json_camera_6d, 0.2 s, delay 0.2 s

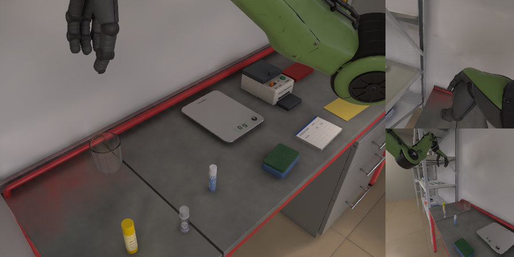R -138 -101 485, -27 85 46, -61 -52 60, 46, tips 15 16 124, 21 78 125, 4 77 125, -12 78 122. Camera 1435, 0 -76 -65
{"arm": {"position": [-0.138, -0.101, 0.485], "rotation": [-0.743, 0.116, -0.659, -0.611, -0.519, 0.598], "gripper": 0.046, "thumb": [0.015, 0.016, 0.124], "index": [0.021, 0.078, 0.125], "middle": [0.004, 0.077, 0.125], "ring": [-0.012, 0.078, 0.122]}}

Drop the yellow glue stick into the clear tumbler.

{"arm": {"position": [-0.138, -0.079, 0.505], "rotation": [-0.742, 0.115, -0.660, -0.612, -0.518, 0.598], "gripper": 0.046, "thumb": [0.015, 0.017, 0.124], "index": [0.021, 0.078, 0.125], "middle": [0.004, 0.078, 0.126], "ring": [-0.012, 0.079, 0.122]}}
